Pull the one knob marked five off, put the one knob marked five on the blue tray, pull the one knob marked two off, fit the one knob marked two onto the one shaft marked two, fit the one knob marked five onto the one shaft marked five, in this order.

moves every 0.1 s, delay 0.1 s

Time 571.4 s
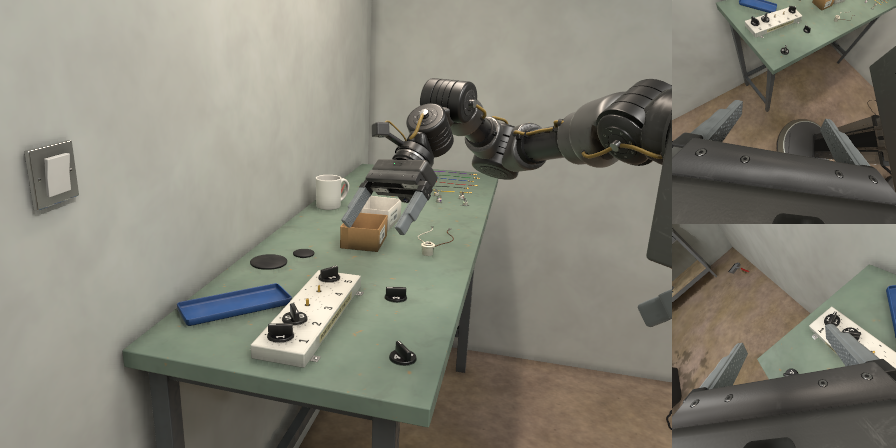C519 R511582485450562439431514571110e583567565 L577562373471568567591499541110e632534278

hold
R500498500 L500498500
R500493500e500494500 L500493500e500494500
R500487500e500487500 L500487500e500487500
R501481500e500481500 L500481500e500481500
R501476500e499478500 L501476500e500477500
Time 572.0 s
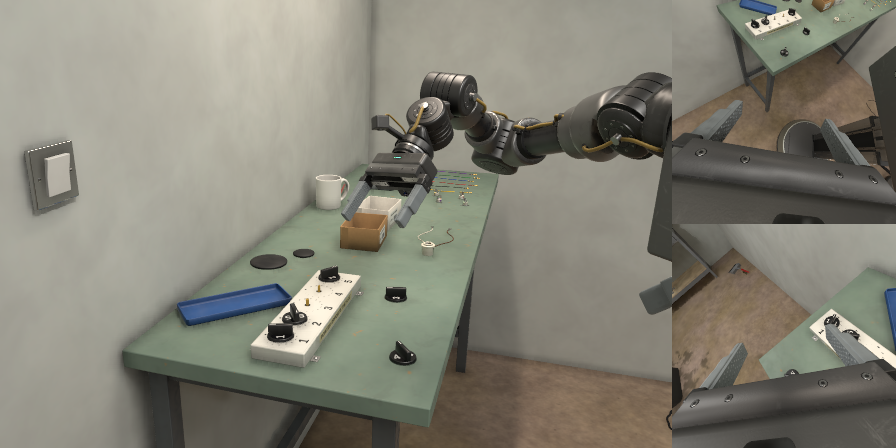C519 R511578485451562439431514571110e583564565 L577558373471568567591499541110e632531278

R500474500e498476500 L501474500e500476500
R500476500e499477500 L500477500e500477500
R500478500e500478500 L500478500e500478500
R500478500e500477500 L500477500e500478500
R500478500e500478500 L500478500e500478500
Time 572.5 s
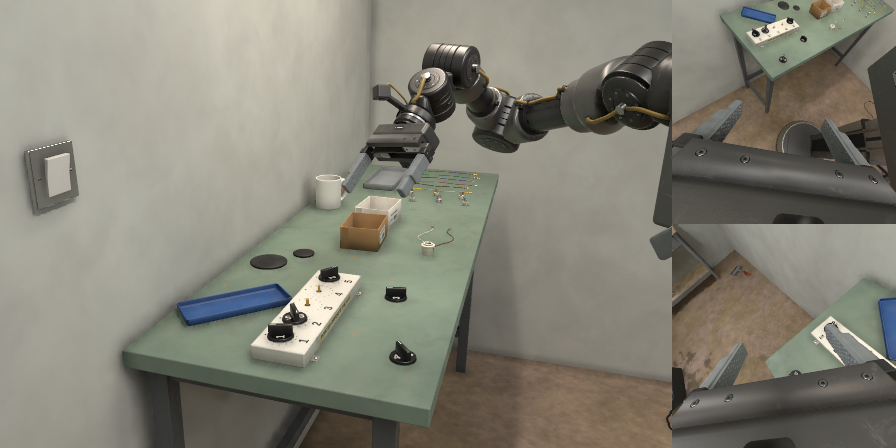C519 R511566485451562439431514571110e582552565 L577545373471568567591499541110e632519278

R500478500e500479500 L500479500e500479500
R500478500e500479500 L500479500e500479500
R500479500e500479500 L500479500e500479500
R500480500e500479500 L500479500e500479500
R500481500e501480500 L501480500e500480500
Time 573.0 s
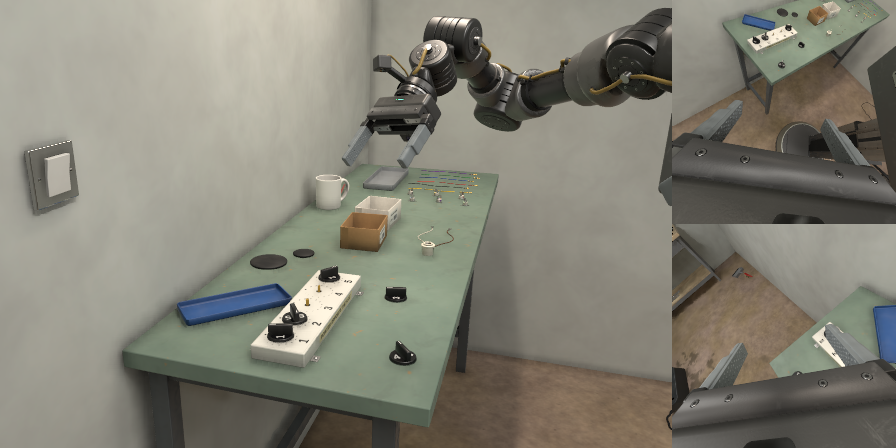C519 R511554485451562439431514571110e582541565 L577534373471568567591499541110e632507278

R501480500e501479500 L501480500e500480500
R501478500e500479500 L500479500e500479500
R500479499e500480500 L500479499e500479500
R500483499e502481499 L500484500e501482500
R500489500e503487500 L500490500e501488499
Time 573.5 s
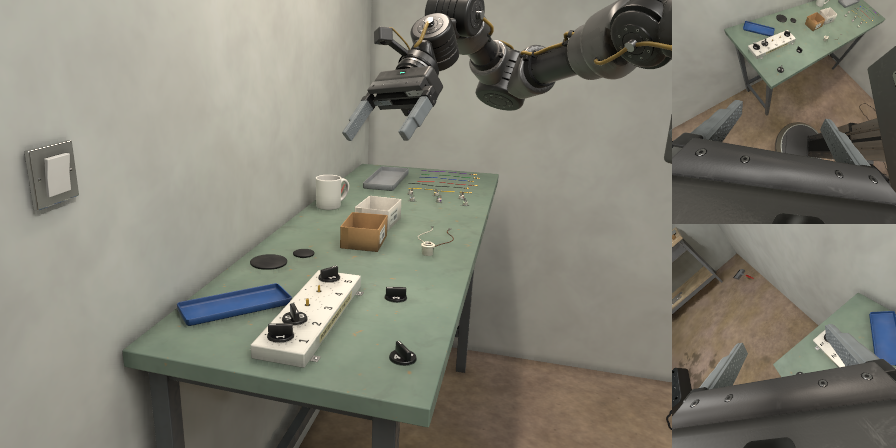C519 R511544485450562439431514571110e582530565 L577523373471568567591499541110e632496278

hold
hold
hold
hold
hold
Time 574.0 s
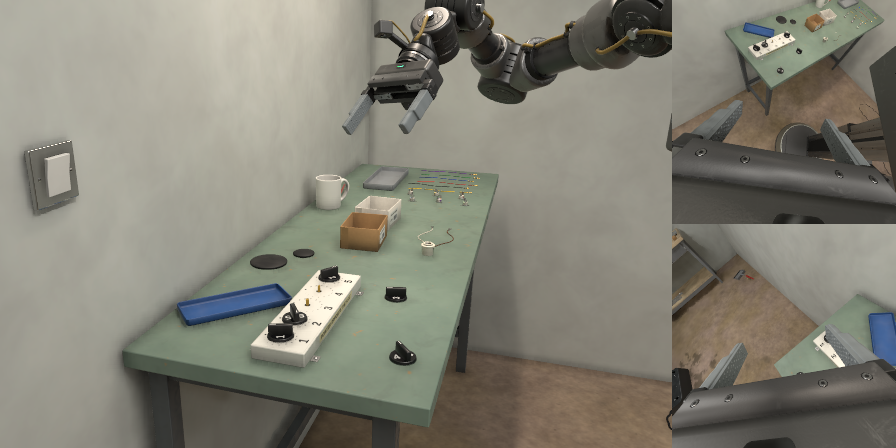C519 R511542485450562439431514571110e583527565 L577522373471568567591499541110e632494278

R495509501500501500460
R489519503500503500460
R482530505500508499460
R478537506501512498460
R476539508501515498472
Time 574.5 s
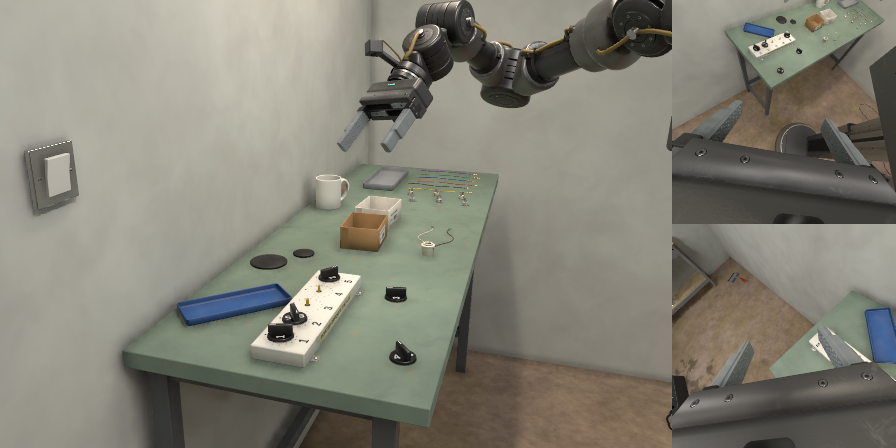C519 R505551486447563443436515576083e584529564 L577522373471568567591499541110e632493278

R477537509501518498500
R479533508501519498500
R481530507501519498500
R482527507501520498500
R484525507501520498500
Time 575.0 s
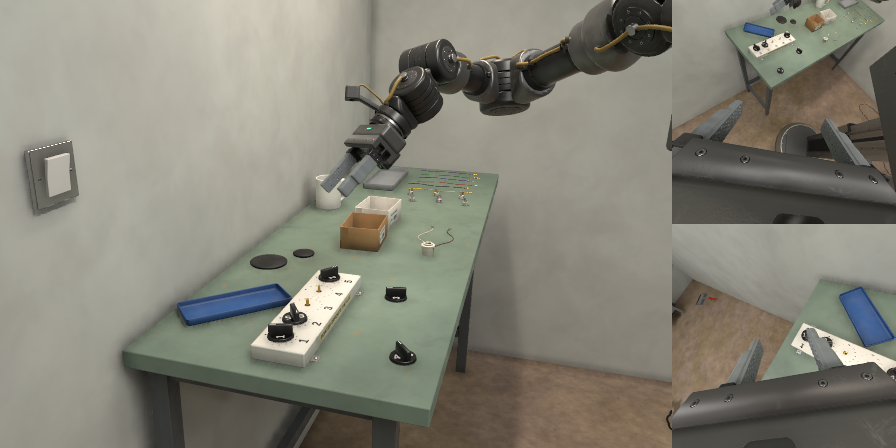C519 R494569490435566463464515592062e581533562 L577522373471568567591499541110e632493278

R485524507501519498500
R486523507501519497500
R487522507501519497500
R488521507501519498500
R489521506501519498500
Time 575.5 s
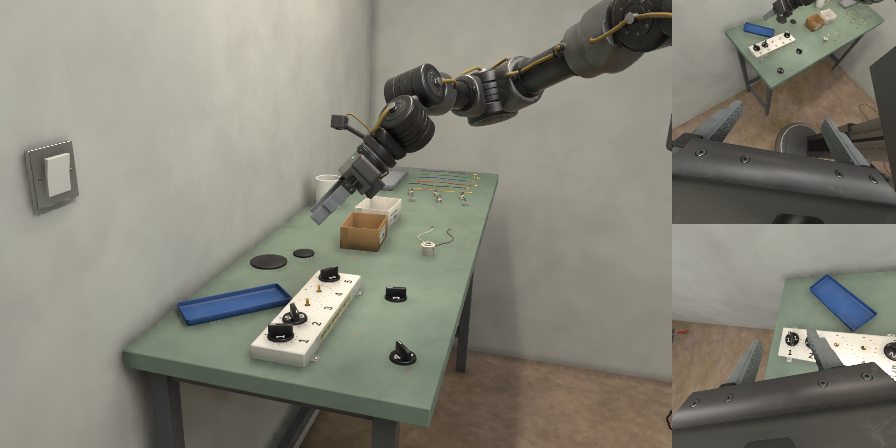C519 R486582494430570488498514599062e572538556 L577522373471568567591499541110e632493278

R490520506502519497500
R491519506502519497500
R491518505501519498500
R492518505501519498500
R493518505501519497500
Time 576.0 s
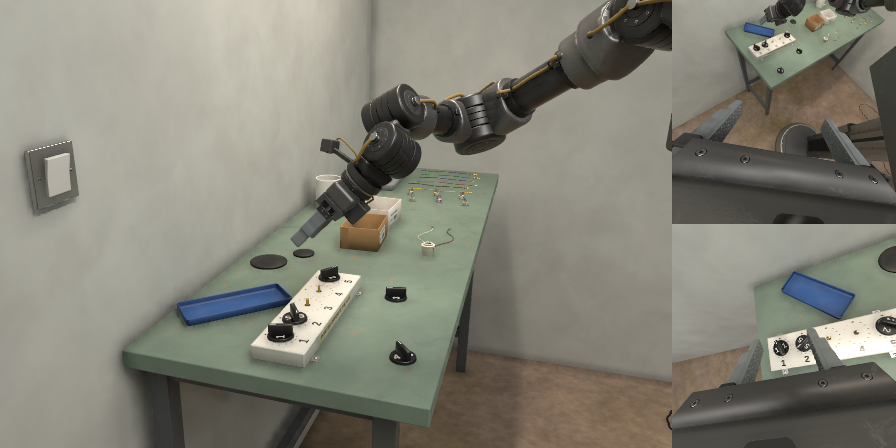C519 R481592497433573514532512594062e564549543 L577522373471568567591499541110e632493278

R493518505501519497500
R493517505501519498500e491530455
R494516504502518498500e501535453
R496518504501518497500e503529459
R497518505501519497500e499516470
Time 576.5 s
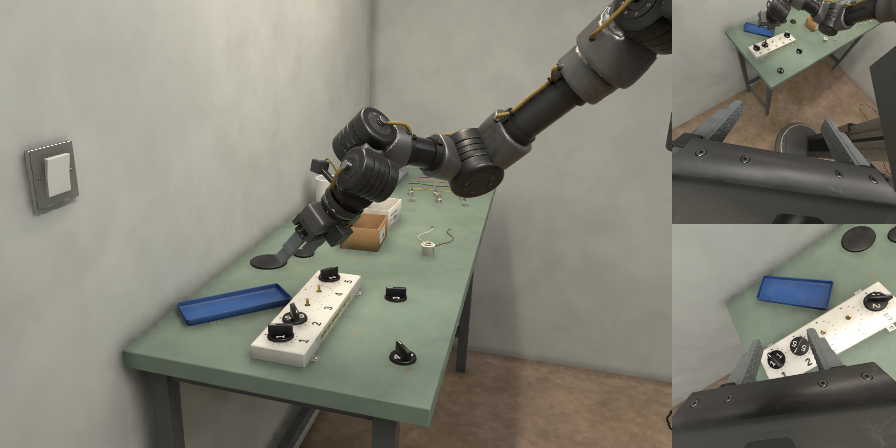C519 R477601499445575535562508578062e558563522 L577522373471568567591499541110e632493278

R498517506502520497500e495507479
R498516505502519497500
R498517504501519498500
R498516504501519498500
R498515503501518498500
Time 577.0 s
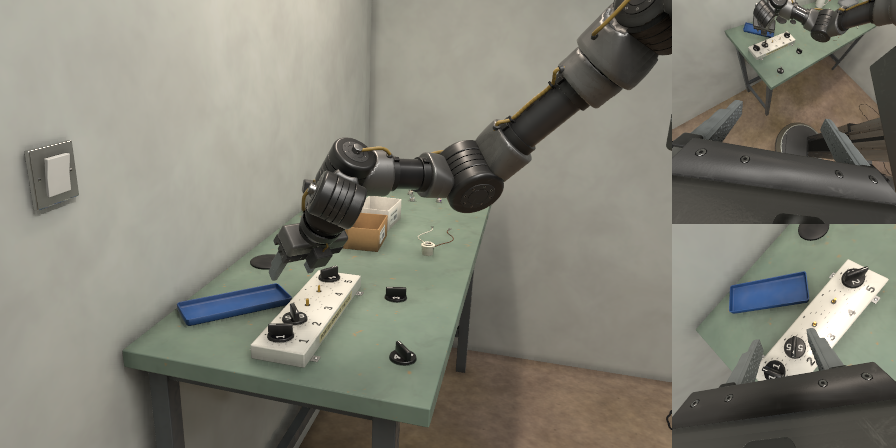C519 R476610501464577553585503552062e555567509 L577522373471568567591499541110e632493278

R499513502501517498500
R500511502501514498500
R500506502500509499500
R500502501500503500500
hold
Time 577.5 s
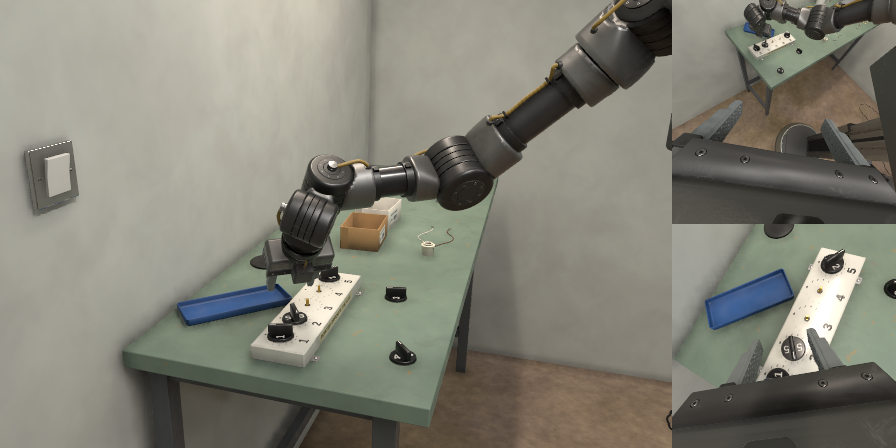C519 R475616503480577561595500531062e548563502 L577522373471568567591499541110e632493278

hold
hold
R503507500500500500466
R505514501500501500500
R505521502
